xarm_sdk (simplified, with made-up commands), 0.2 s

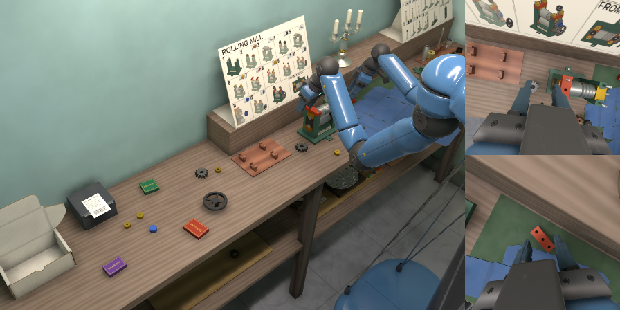R 662 -279 59, 31 17 -93, 64 -77 7, 46. L 610 89 178, 36 -2 -93, -1 -100 2, 42. Base. Camera -321 1221 1224, 57 -48 -67, -64 -77 1
right.set_servo_cartesian([662.4, -279.1, 58.6, 175.6, -20.4, 41.2])
right.set_gripper_position(414)
left.set_servo_cartesian([609.6, 88.9, 178.2, 178.6, -20.9, 0.1])
left.set_gripper_position(381)
base.move(0.0, 0.0, 0.0)

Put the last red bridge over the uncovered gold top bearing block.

right.set_servo_cartesian([662.7, -280.3, 58.3, 176.6, -18.8, 49.4])
left.set_servo_cartesian([609.6, 89.0, 178.2, 178.6, -20.9, 0.1])
base.move(0.0, 0.1, 0.0)
